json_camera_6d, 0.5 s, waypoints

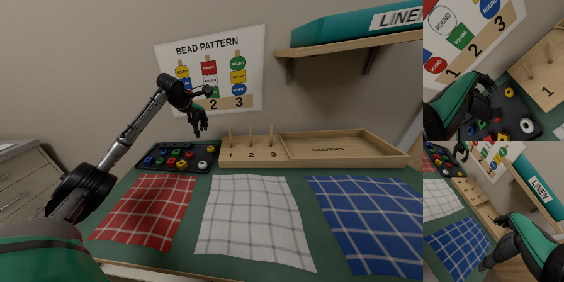R 377 -22 160, 18 80 57, -21 -53 82, 96, tips 15 -12 123, 21 106 124, 4 106 125, -13 107 122, -28 104 102. L -43 -40 568, 13 86 50, -29 51 -81, 45, tips 15 -17 125, 24 -77 125, 6 -77 126, -10 -41 66, -21 -39 59. Base. Head 32 17. Camera 379, -14 -85 -50
{"right": {"position": [0.377, -0.022, 0.160], "rotation": [-0.961, 0.266, -0.073, -0.210, -0.530, 0.822], "gripper": 0.096, "thumb": [0.015, -0.012, 0.123], "index": [0.021, 0.106, 0.124], "middle": [0.004, 0.106, 0.125], "ring": [-0.013, 0.107, 0.122], "little": [-0.028, 0.104, 0.102]}, "left": {"position": [-0.043, -0.040, 0.568], "rotation": [0.946, 0.038, -0.321, -0.294, 0.513, -0.807], "gripper": 0.045, "thumb": [0.015, -0.017, 0.125], "index": [0.024, -0.077, 0.125], "middle": [0.006, -0.077, 0.126], "ring": [-0.010, -0.041, 0.066], "little": [-0.021, -0.039, 0.059]}, "base": [0.000, 0.000, 0.000], "head": [0.551, 0.299]}

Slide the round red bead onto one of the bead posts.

{"right": {"position": [0.377, -0.022, 0.160], "rotation": [-0.961, 0.267, -0.073, -0.209, -0.530, 0.822], "gripper": 0.096, "thumb": [0.015, -0.012, 0.123], "index": [0.021, 0.106, 0.124], "middle": [0.004, 0.106, 0.125], "ring": [-0.013, 0.107, 0.122], "little": [-0.028, 0.104, 0.102]}, "left": {"position": [-0.108, 0.006, 0.606], "rotation": [0.988, -0.071, -0.140, -0.085, 0.509, -0.857], "gripper": 0.046, "thumb": [0.015, -0.017, 0.125], "index": [0.024, -0.077, 0.125], "middle": [0.006, -0.077, 0.126], "ring": [-0.010, -0.041, 0.066], "little": [-0.021, -0.039, 0.059]}, "base": [0.000, 0.000, 0.000], "head": [0.551, 0.299]}
